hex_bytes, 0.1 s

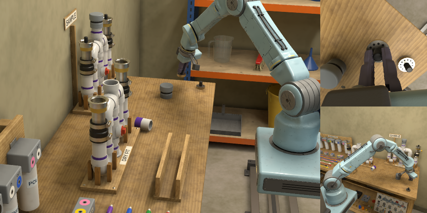R 113 822 2146, -21 94 26, 77 -1 64, 12. Base. Camera 903, 1 42 91, 100 -3 0

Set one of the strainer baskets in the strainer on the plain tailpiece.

74275674982A7EA7B5FF5800800800
